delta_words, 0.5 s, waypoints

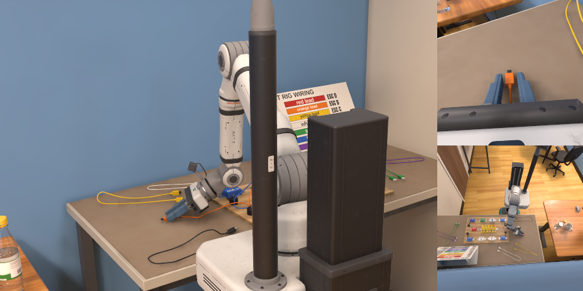R -173 739 1693, -84 53 -12, -14 -1 99, 24. Base. Camera 1576, -1 29 96, 100 3 0

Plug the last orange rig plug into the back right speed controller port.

R right 0 close 24
